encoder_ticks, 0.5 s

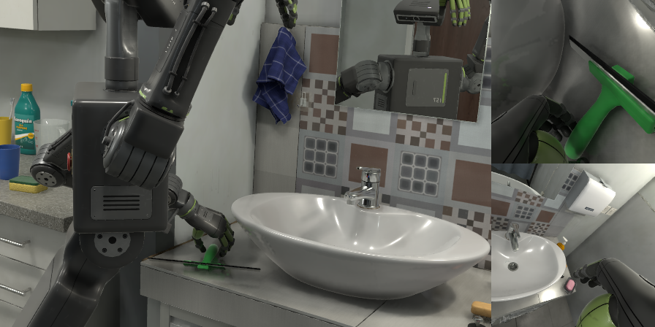R joints 157 7 -85 77 -62 104 -105, 291 47 625, 0 0 -100, 100 0 0, 96, tips 15 -12 123, 21 106 124, 4 106 125, -13 107 122, -28 104 102. L joints -50 40 15 135 8 -47 -4, 274 388 20, 19 48 -86, -92 40 2, 37, tips 15 -21 124, 21 -72 125, 4 -73 125, -12 -72 122, -28 -74 109. Torso joints 473. Camera -35 -1349 658, 21 95 -22, 98 -21 4
3830,2129,1084,2929,1338,3231,857,96,15,-12,123,21,106,124,4,106,125,-13,107,122,-28,104,102,1477,2501,2223,3587,2139,1516,2008,37,15,-21,124,21,-72,125,4,-73,125,-12,-72,122,-28,-74,109,473

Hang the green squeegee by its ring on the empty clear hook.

3830,2127,1083,2928,1338,3232,857,96,15,-12,123,21,106,124,4,106,125,-13,107,122,-28,104,102,1486,2487,2219,3573,2123,1527,2010,21,15,-27,124,21,-63,125,4,-63,126,-12,-60,122,-27,-63,109,473
